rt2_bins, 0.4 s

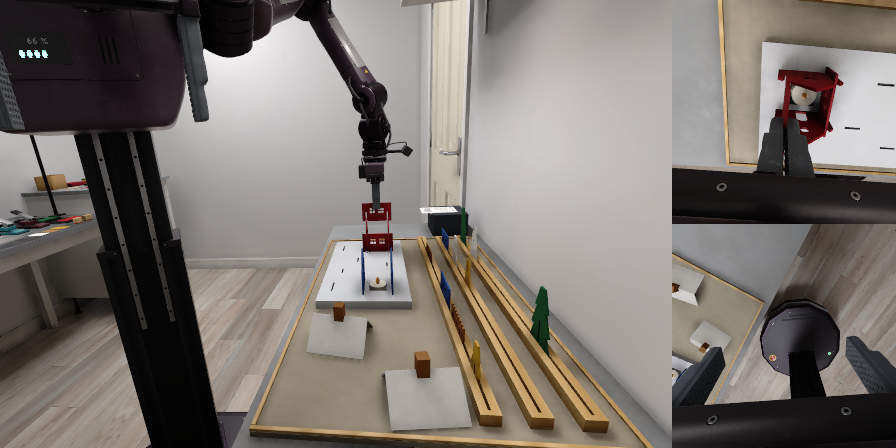R 439 70 378, 0 0 -100, 0 -100 0, 110. L -11 591 147, 0 0 -100, 83 -56 1, 2. Base. Camera 739 104 349, -87 41 -27, 45 89 -7

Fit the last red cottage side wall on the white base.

0 128 128 128 128 128 128 0 129 128 124 128 128 128 255 128 128 128
